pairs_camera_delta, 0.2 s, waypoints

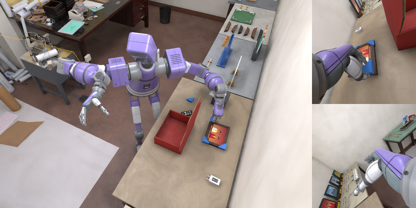R -292 69 998, 43 86 -26, -90 38 -24, 96, tips 15 -12 123, 21 106 124, 4 106 125, -13 107 122. L 417 103 1476, 0 64 77, 4 -77 64, 25, tips 15 -23 124, 24 -67 126, 6 -59 125, -10 -43 56. Base. Camera 1269, 1 -64 -77

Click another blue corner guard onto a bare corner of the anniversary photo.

R: position x=+0 y=+0 z=+0 | L: position x=-5 y=+6 z=+6 rotation rx=+0.8 ry=-0.8 rz=+0.6 grip=-15 thumb thumb_x=+0 thumb_y=-8 thumb_z=-1 index index_x=-1 index_y=+5 index_z=-1 middle middle_x=+0 middle_y=+4 middle_z=-2 ring ring_x=+0 ring_y=+0 ring_z=+0
